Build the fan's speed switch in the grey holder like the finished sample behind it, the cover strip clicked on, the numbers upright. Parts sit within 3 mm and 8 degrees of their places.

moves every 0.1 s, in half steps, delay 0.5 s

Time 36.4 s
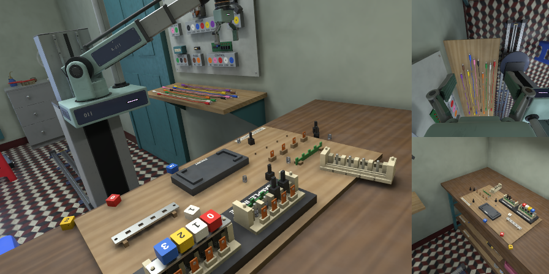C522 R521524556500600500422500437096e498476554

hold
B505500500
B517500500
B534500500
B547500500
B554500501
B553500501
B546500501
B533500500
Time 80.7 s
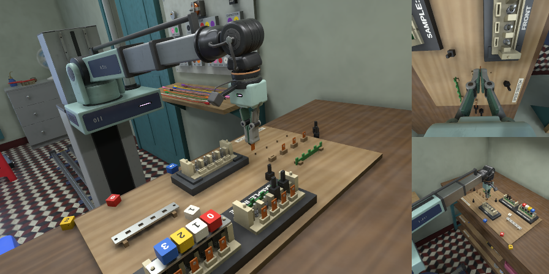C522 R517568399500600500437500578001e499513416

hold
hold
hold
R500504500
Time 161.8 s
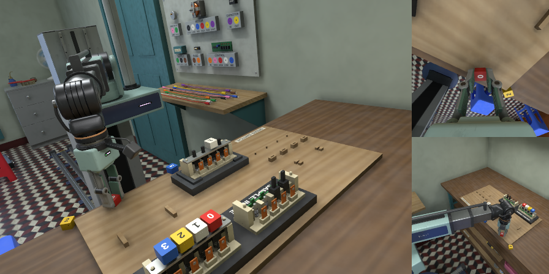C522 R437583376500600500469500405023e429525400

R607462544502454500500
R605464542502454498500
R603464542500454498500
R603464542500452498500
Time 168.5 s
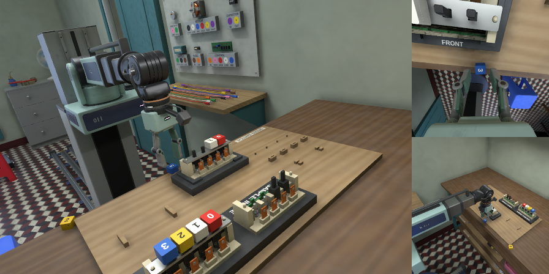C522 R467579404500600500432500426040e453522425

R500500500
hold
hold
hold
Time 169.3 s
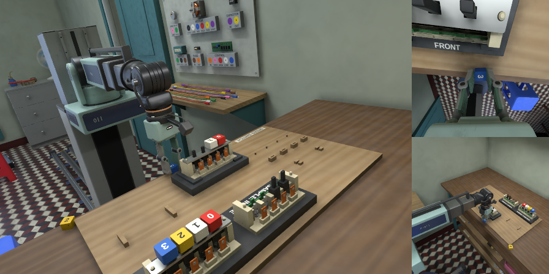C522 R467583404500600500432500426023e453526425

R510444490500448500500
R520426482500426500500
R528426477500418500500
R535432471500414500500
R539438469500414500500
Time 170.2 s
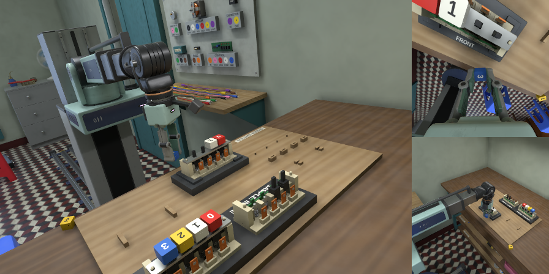C522 R471570401500600500474500403023e457515421

R543492463500422500500
R533520475500434500500
R518528486500456500500
R508518494
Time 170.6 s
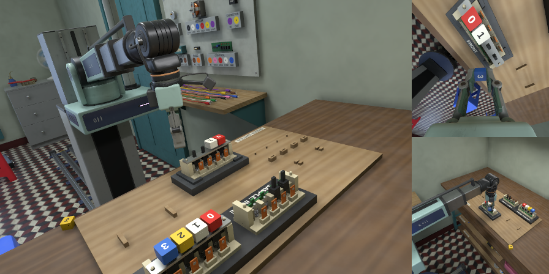C522 R478561396500600500518500402023e462508416

hold
hold
hold
hold
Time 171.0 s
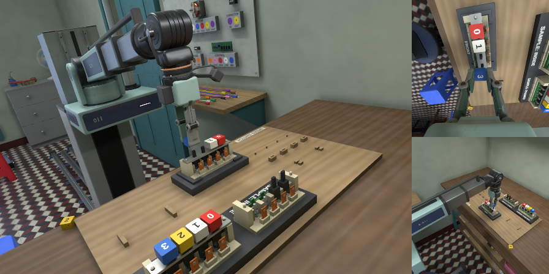C522 R485561389500600500560500420023e470507409

R500504500
R500508498
R500512498
R500512500
R500514500
R500514500
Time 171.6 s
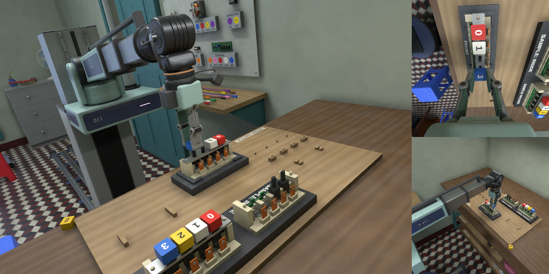C522 R485561389500600500563500422023e470508409

R500514500
R500516500
R500518500
R500522500
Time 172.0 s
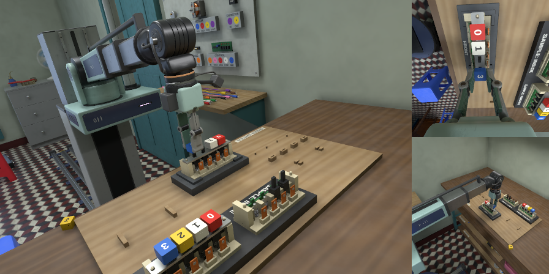C522 R485563389500600500563500422023e470509409

R500522500
R500522500
hold
hold
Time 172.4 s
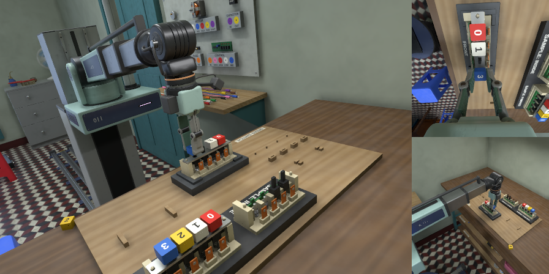C522 R485564389500600500563500422023e470511409

R500510498
R500504498500500500510
R500504500500500500509
R500504500
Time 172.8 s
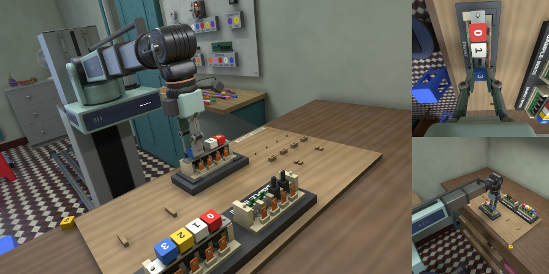C522 R485566389500600500563500422023e470512409

hold
R500494500
R500476500
R494458498500500500508
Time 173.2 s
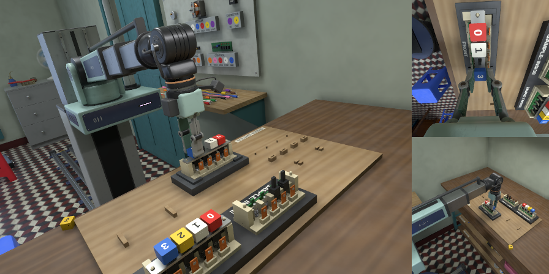C522 R485566389500600500563500422033e470512409

R466456487500506500500
R432470477500514500500
R403492466500522500500
R389508460500526500500
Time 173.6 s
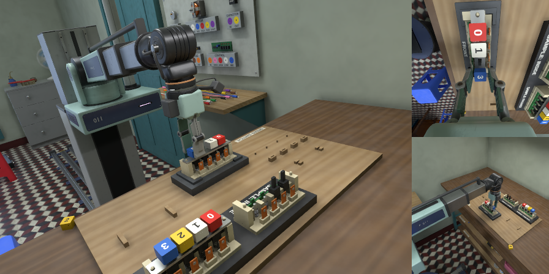C522 R485565389500600500563500422032e470511409

R383518458500528500500
R381522458500530500500
R381524458500530500500
R381524458500530502500
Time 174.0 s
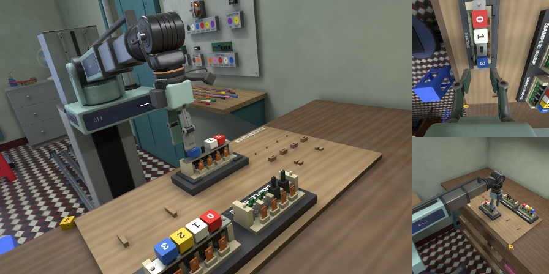C522 R476560386500600500558500418040e462506407

R381524458500532502500
R381524460500532502500
R381522460500530500500
R381524460500530500500
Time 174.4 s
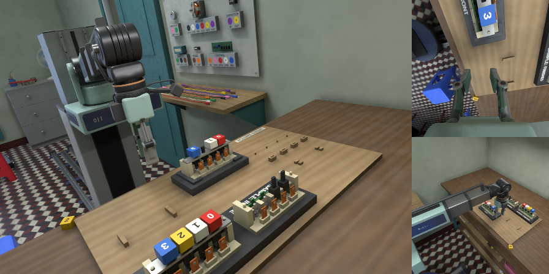C522 R459562380501600500545500411040e449508402

R385530460500528502500
R393540462500526502500
R419550470498522502500
R446554481498516502500
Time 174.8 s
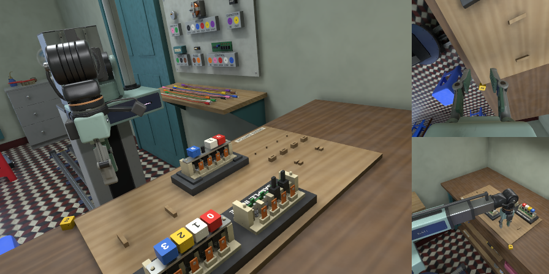C522 R438566373500600500528500404040e432512397

R472542491498510502500
hold
R496506498500502500500
hold
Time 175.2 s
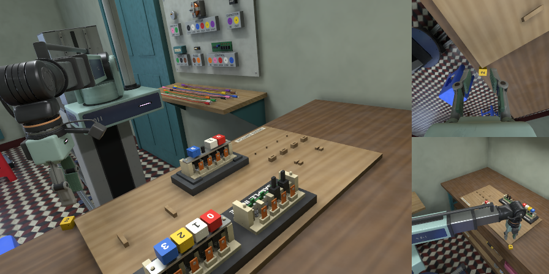C522 R418573365500600500510500401040e412518390

hold
hold
R500514500
R498526500
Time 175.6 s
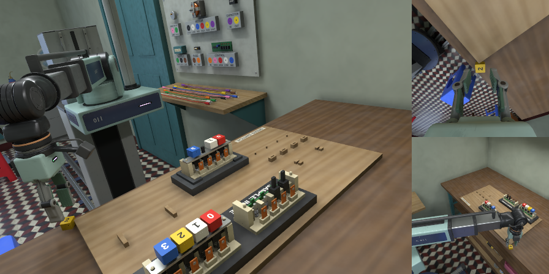C522 R414578364500600500506500400040e410522389

R498540500
R498542500
R498532500
hold
hold
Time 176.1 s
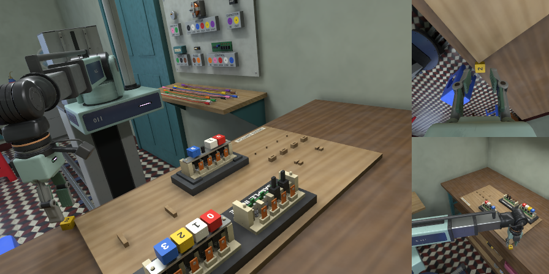C522 R414579364500600500506500400040e410524389

R500500500500498500473
hold
hold
hold
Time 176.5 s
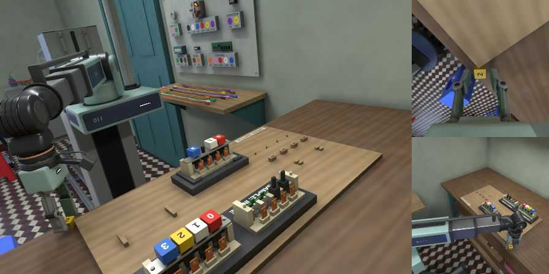C522 R414586364500600500506500400040e409528389

hold
hold
R500482500
R506464502500506500500
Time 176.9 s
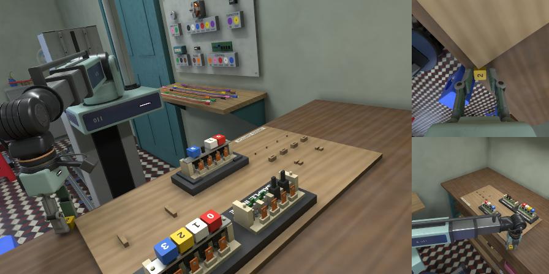C522 R414586364500600500507500400023e409528389

R528442511500528500500
R554434521500554500500
R579440530500574500500
R593452536500586500500
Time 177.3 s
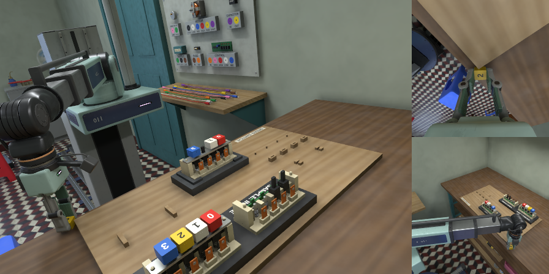C522 R414585364500600500507500400023e409528389

R599464538500590500500
R599470540500592498500
R597472538500592498500
R595474536500592498500
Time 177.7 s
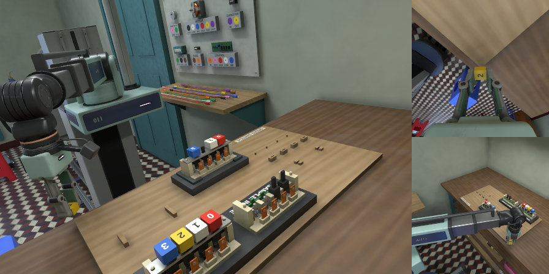C522 R421575367500600500482500402023e415519391

R593474536502592498500
R591474536502592500500
R591474536500592500500
R591474534500592500500
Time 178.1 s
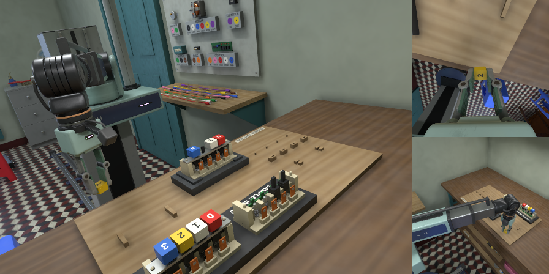C522 R438569373500600499435499424023e429515397

R591474536500592498500
R591474536500592498500
R595474538500592498500
R599474538500592500500
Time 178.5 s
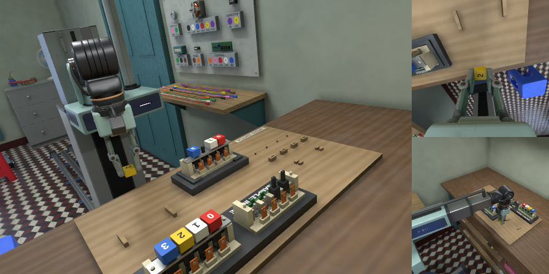C522 R453565379499600500405499468023e443511402

R603476540500592500500
R603484540500588500500
R585506534500578498500
R562526523500562498500
